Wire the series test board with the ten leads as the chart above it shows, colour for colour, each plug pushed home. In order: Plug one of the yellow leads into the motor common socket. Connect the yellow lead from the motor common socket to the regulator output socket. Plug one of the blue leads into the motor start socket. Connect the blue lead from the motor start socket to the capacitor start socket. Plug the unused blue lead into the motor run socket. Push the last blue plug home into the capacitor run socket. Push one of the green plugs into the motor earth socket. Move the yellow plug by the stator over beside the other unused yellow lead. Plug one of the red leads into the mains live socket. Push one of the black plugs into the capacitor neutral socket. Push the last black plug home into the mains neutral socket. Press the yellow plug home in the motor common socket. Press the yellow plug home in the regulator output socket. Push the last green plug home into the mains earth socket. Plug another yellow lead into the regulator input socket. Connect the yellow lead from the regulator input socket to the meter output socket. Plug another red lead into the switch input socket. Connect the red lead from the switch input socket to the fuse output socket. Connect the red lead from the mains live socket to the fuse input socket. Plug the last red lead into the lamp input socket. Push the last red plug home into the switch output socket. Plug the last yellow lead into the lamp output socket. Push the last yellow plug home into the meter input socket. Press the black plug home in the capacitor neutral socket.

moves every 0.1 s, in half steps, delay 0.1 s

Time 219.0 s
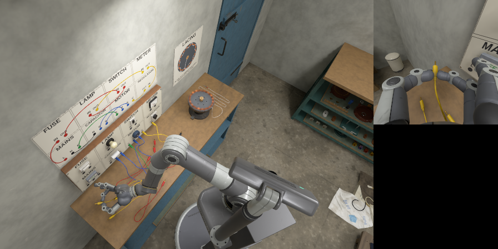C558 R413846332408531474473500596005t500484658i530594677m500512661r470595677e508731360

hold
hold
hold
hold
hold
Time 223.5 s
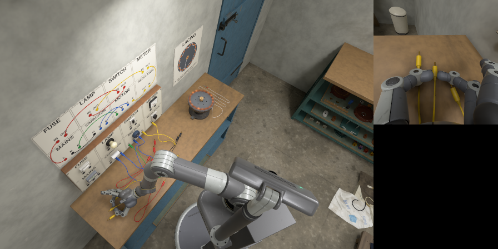C558 R421887335425559468448478582009t500482658i530612667m500514659r470609669e497751352

Rt500497500m500502500r500510492
hold
Ri500503497
Rt500499501
hold
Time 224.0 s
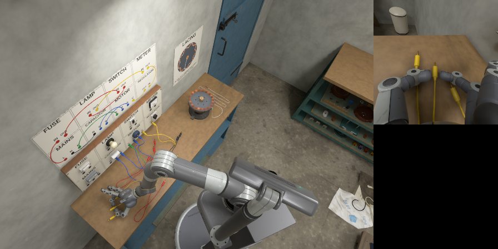C558 R421887335425559468448478582017t500478657i530622660m500519660r470624657e497751352

Rt500500501
R504496500
R508488499
R516476498t500501500
R526464496e512460493
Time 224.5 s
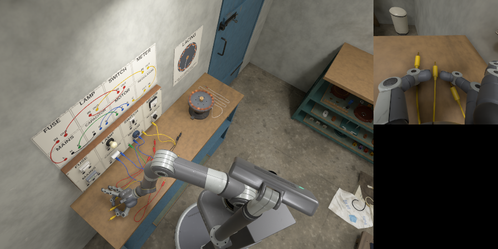C558 R422886335425559468448478582018t500478658i530622660m500519660r470624657e497750352

R536458494
R545456493
R543454496500502500500
R537454496500508500500
R528452495499516498500e523448476
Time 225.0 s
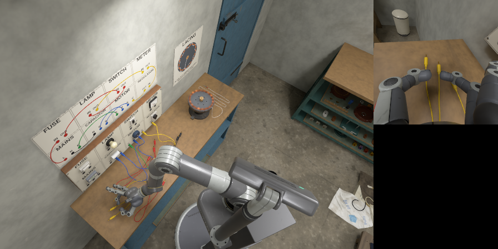C558 R432875334425559469449478583017t500479658i530622660m500519660r470624657e502737352

R516448498499526498500e524446463
R509452505499532498500e524450463
R511464517499534498500e518462465
R519478531499536498500
R523490542499536498500
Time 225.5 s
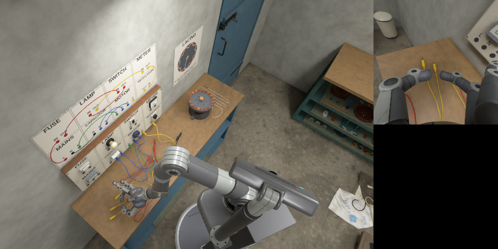C558 R437862336421560488470479593017t500479658i530622659m500519660r470624657e509723343

R526498550499536498500
R527500552499536498500
R527502552499536498500
R527502552499538498500e499498477
R527500554499538498500e501498474
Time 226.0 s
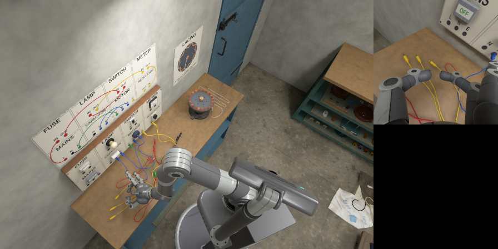C558 R445861350422561514503481598017t500479658i530622659m500519660r470624657e511720340

R527500552499536498500
R526500554499538498500
R525500553499538498500
R525500553499536498500
R525500553499536498500
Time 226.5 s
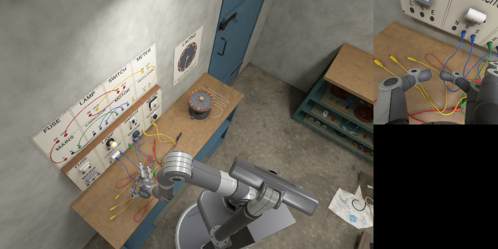C558 R452861365433563539537483591017t500479658i530622659m500519660r470624657e511719336

R525502553499538498500
R525500553500536500500
R525500553498536501500
R527500554497538499500
R527500554499538498500
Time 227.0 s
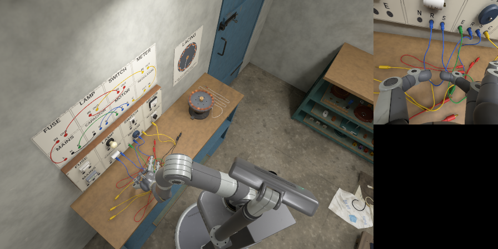C558 R460861381450564558565484574017t500479658i530622659m500519660r470624657e511719334

R524500551499536498500
R525500553497536499500
R526500554498536501500
R526500556498536501500
R528500560497534499500
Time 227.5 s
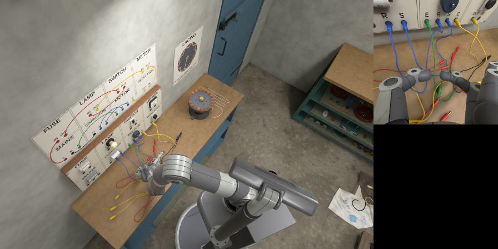C558 R467861396473566570587485547017t500479658i530622659m500519660r470624657e510721335

R530504566497532499500
R533510573500528500500
R528522571500520500500
R516540563500512500500
R506554554500506500500
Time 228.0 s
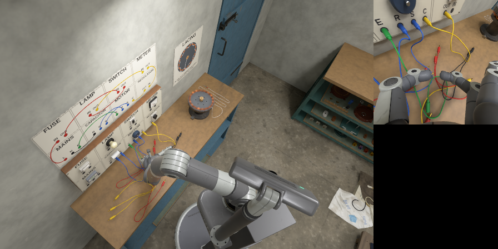C558 R476864414493567574597486522017t500479658i530622659m500519660r470624657e508725342

R500560543
R497552531
R497534520
R497518510
R500508504
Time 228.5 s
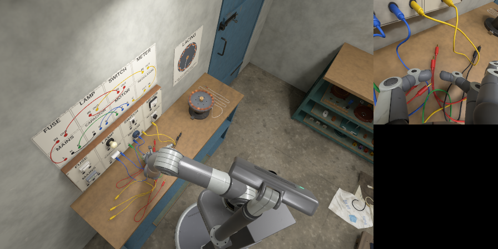C558 R476878425496567574597486519017t500479658i530622659m500519660r470624657e501738349

hold
hold
hold
hold
hold
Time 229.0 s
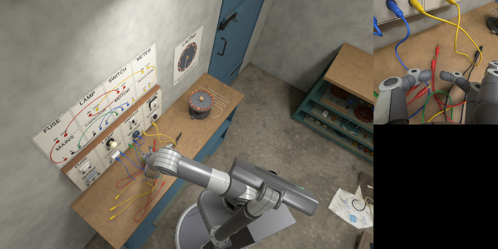C558 R476879426495567574597486519017t500479658i530622659m500519660r470624657e501739350

hold
hold
hold
hold
hold
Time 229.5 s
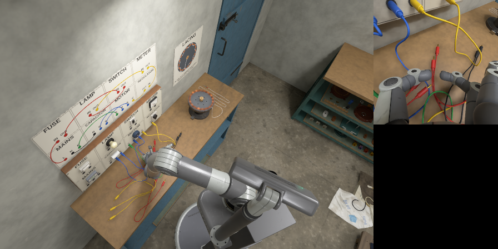C558 R476879426495567574597486519017t500479658i530622659m500519660r470624657e501739350

hold
hold
hold
hold
hold
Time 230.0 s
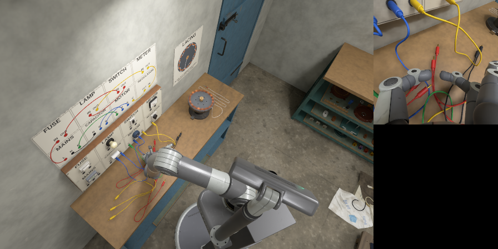C558 R476879426495567574597486519017t500479658i530622659m500519660r470624657e501739350

hold
hold
hold
hold
hold
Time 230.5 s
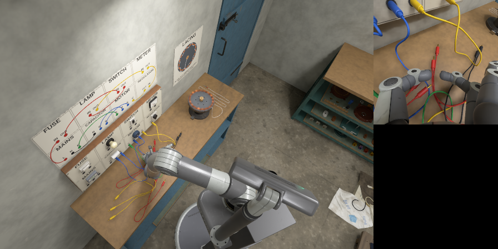C558 R476879426495567574597486519017t500479658i530622659m500519660r470624657e501739350

hold
hold
hold
hold
R498500507500504500500
R498500516500506500500
